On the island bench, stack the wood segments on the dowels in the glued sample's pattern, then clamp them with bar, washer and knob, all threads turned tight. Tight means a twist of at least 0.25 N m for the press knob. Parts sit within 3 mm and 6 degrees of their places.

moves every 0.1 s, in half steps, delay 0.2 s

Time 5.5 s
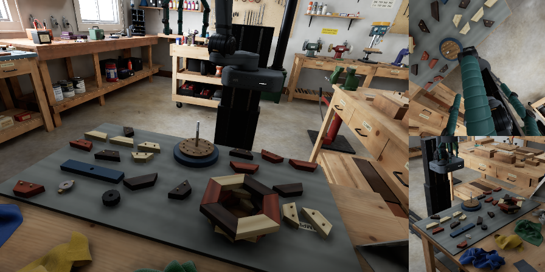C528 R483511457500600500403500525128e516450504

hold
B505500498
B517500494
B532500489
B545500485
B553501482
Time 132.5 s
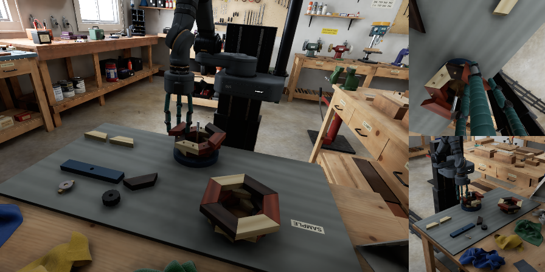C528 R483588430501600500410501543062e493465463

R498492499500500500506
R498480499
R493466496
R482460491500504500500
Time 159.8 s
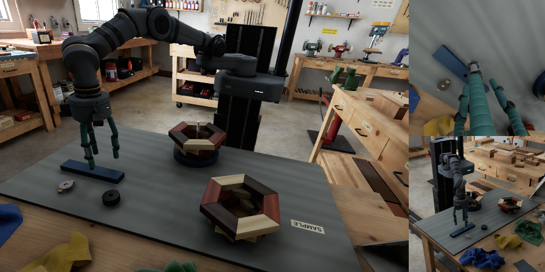C528 R425600390502600501524499597070e461506431

R495500497
hold
hold
hold
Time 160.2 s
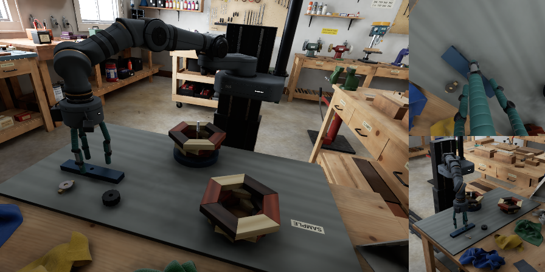C528 R421602388501600500525500597070e460511429

hold
R500506500500502500500
R498512499
R498520499
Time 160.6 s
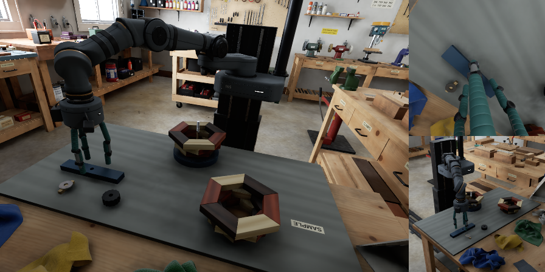C528 R422602388500600500525500597070e460511429

R500524500500500500475
R500520500
R500514500
R498506499
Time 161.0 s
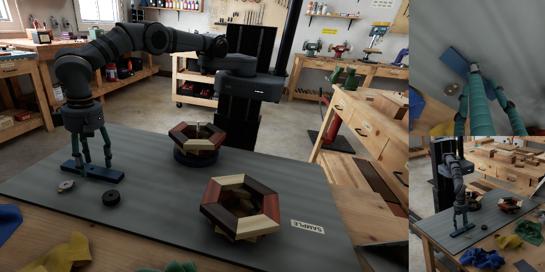C528 R422606388500600500526500597070e460514429

hold
hold
hold
hold
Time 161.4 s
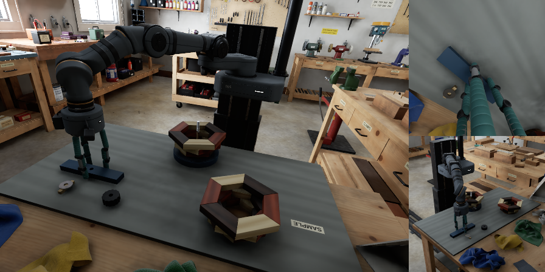C528 R421608388500600500526500597055e460515428

hold
R505496503
R515490507
R537472516499502502500
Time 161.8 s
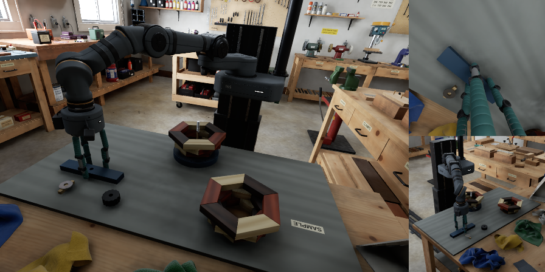C528 R421608388500600500526500597054e460515428

R563454527500504500500e528414539
R588428541501506498500
R606410549501508498500
R617398551502508497500
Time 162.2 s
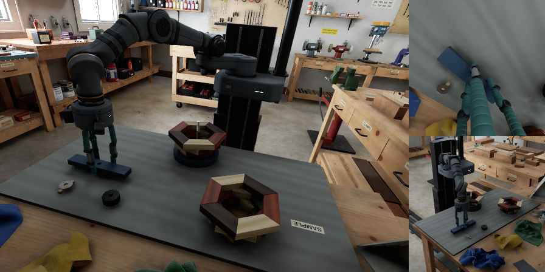C528 R429602391499600499527501596054e463503433

R621396552502508497500
R620408553503508495500
R620426553503508495500
R618450552502508497500
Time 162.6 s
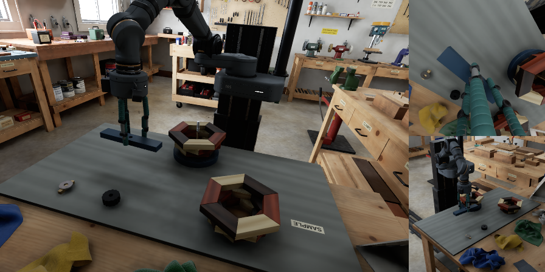C528 R453581401498600498533502594054e479477447

R617470551504508498500
R617486551504508498500
R611496548502508497500
R595502540502506497500e538488533
